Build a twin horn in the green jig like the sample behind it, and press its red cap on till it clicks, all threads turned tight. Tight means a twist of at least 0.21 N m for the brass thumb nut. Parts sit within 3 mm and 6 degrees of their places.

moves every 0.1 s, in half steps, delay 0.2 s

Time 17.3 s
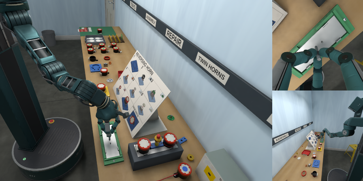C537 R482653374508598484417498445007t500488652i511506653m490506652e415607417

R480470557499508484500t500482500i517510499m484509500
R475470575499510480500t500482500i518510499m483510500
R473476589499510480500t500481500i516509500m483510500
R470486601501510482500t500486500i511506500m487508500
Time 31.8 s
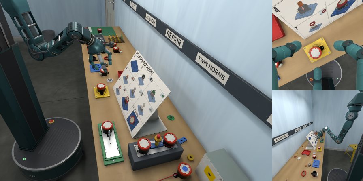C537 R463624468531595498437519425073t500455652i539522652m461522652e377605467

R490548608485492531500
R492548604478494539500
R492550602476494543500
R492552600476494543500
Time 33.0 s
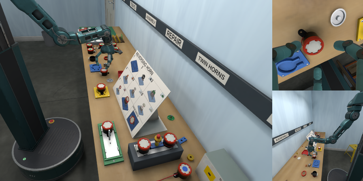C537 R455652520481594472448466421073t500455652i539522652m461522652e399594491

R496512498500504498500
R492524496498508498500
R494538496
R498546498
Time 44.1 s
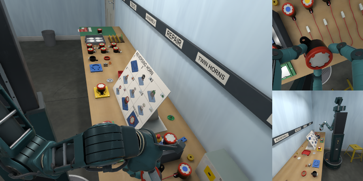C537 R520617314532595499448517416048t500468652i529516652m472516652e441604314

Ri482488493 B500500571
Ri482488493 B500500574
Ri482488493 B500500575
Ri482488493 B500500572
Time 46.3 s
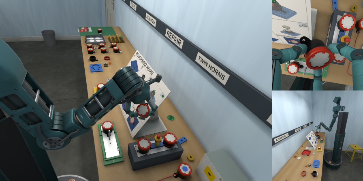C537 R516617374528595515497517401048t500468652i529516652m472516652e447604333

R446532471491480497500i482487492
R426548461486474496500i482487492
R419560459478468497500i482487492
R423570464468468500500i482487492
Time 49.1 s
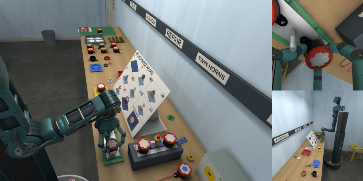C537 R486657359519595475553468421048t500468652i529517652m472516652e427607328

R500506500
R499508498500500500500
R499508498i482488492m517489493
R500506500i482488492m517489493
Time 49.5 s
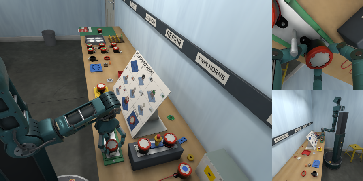C537 R485659359519595475553469421048t500468652i529517652m472516652e427607328

R500506500i482488492m517489493
R502506499i482488493m517489493
Ri482488492m517489493
Ri482488492m517488493
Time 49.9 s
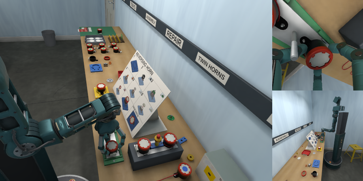C537 R485660359519595475553469421048t500468652i529517652m472516652e427607328

Ri482488492m517488493
Ri482488493m517488493
Ri483488493m516489493
R500504500t500507498i492494497m508494497
Rt500499500i500500501m500500501
R500502500i501500500m499500500
Rt500498500i501501500m499501500
R500488500t500498500i501501499m499501499
R500470500t500497500i502501500m497501500
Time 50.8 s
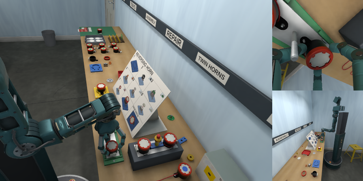C537 R485660359519595475553469421052t500466652i531518653m471517652e427607328

R502456499502502499500t500493500i505503500m494503500
R503452497504502499500t500494500
R513450494515512493500
R526450489529528486500
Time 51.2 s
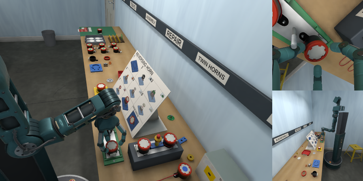C537 R486652359519595476552469420062t500460652i534520652m467519652e428607328

R541446484539540485500
R553440483548548484500
R566440489546550487500
R575444498542552493500
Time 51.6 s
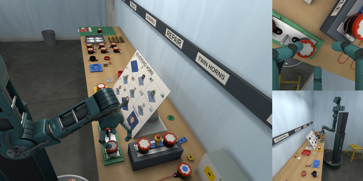C537 R493642357524597494530486406065t500459652i536521652m465520652e425607327

R587448509533550498500
R597454519525548500500
R604460527520546502500
R605468531514546504500
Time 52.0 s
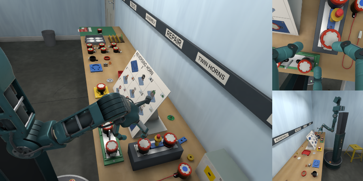C537 R510629358530595511492514401066t500459652i536521652m465520652e431607327

R605474533513544502500
R606478535513542502500
R609482536513540500500
R611486537513538500500
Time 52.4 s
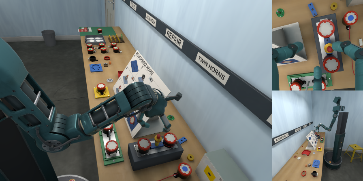C537 R536622366531594512456525414066t500459652i536521652m465520652e453602332

R609490538510532499500
R603490538508524498500
R582494532506516498500
R558496523
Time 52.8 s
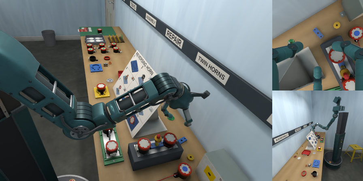C537 R560619374533594512436532430066t500459652i536521652m465520652e470594338

R534500514
hold
hold
R497500499
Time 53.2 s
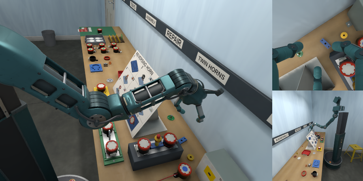C537 R569619377534593512434533432066t500459652i536521652m465520652e476588341

hold
R500502500
R500510500e500508500
R500522500e500522500
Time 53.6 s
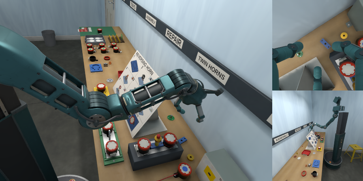C537 R568619377534593512435533432066t500459652i536521652m465520652e476589341

R500536500e500536500
R500546500e498542501
R500552500e497544499
R500550500e498544501
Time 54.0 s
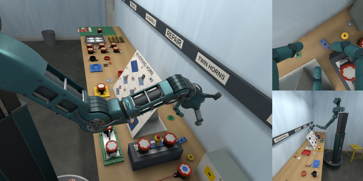C537 R568626377534593512435533432066t500459652i536521652m465520652e476595341

R500542500e500544500
R500540500e500544500
R500540500e500542500
R499542498e498542501
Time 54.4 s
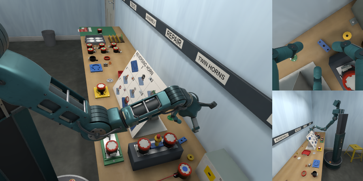C537 R569637377534593512435533432066t500459652i536521652m465520652e476605341

R499542498e500542500
R500540500e500542500
R500538500e501540502
R500534500e501540502
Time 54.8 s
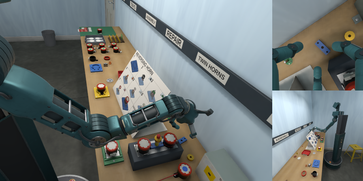C537 R568646377534593512434533432066t500459652i536521652m465520652e476614341

R500524500e503536501
R500512500
hold
hold
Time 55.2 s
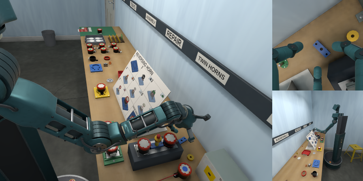C537 R568651377534593512435533432066t500459652i536521652m465520652e476620341

hold
hold
R503502501489506510500t500504500i496498500m503498500
R505502503478510518500t500510500i491495500m508495500
R508502504474510517500t500511500i490494500m510495500
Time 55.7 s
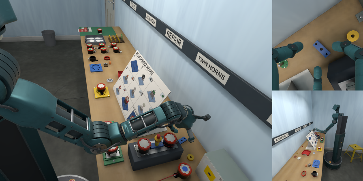C537 R568651377533594511434531432065t500459652i536521652m465520652e477620342

R505508503474508511500t500511500i490494500m509495500
R503506501485504505500t500511500i490494500m509495500
R500502500t500501500i498499499m501499500
Rt500508497i489494495m510494496
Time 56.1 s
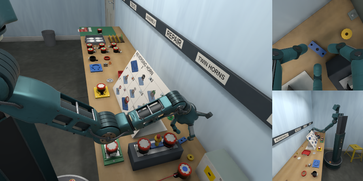C537 R569653377523597492427512433042t500471652i525515652m474515652e483613348

Rt500503500i497498500m502499500
Rt500503501i498499501m502499501
Rt500501502i501500503m500500503
Rt500502499i497498499m503498499
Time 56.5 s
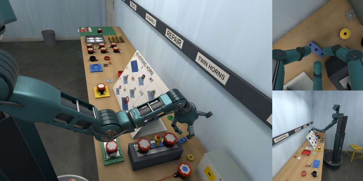C537 R569652377523597491427511433027t500478651i518510650m481511650e483613348

R500504500t500502500i499499500m501499500
R500518500503498501500t500505500i496498500m504498500
R503534501504496505500t500503501
R504542501504496507500t500504500i497498500
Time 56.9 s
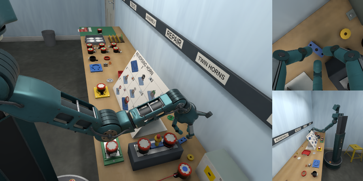C537 R570653377523597492427512433025t500479652i517510652m482511652e483613348

R503540503506496504500t500505500i496498500m504498500
R501536502i496498500m504497500
R499530498t500504500i496498500m504497500
R499522498t500505500i496498500m505497500
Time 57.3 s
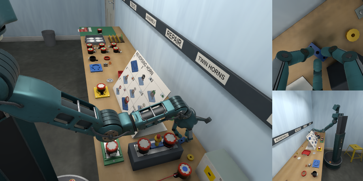C537 R570662378519598495428511431016t500485652i514508652m485509653e484612347

R500516500i496498500m505497500
R500512500t500505500i496498500
R498510501t500505500i496498500m502499501
R492510502501498502500t500505500i496498500m502499501
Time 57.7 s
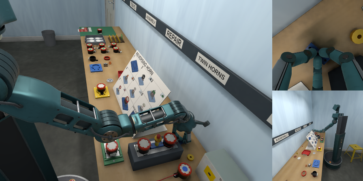C537 R570665378520598496429512431003t500490652i509505652m493504651e484612347

R485510507i496498500m502499501
R478510511499498504500t500507496i492495495m506496496
R475512513500498506500t500520488i477487483m521488484
R473512513502498506500t500531478i465480468m533481469
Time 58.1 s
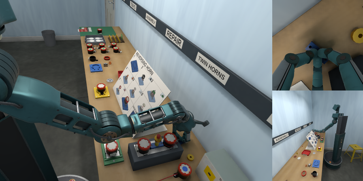C537 R569665379520598496429512430000t500492654i507504653m494504652e482614347

R473510513502500506500t500533476i463479464m536479465
R477510512502500506500t500532476m535480465
R480510511
R487508506499498504500m535480466
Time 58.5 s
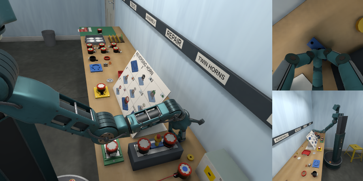C537 R564666382517598498429511430000t500494652i505503651m495503651e480616347

R494506502
R497496499
R497484499
R500480500501494502500
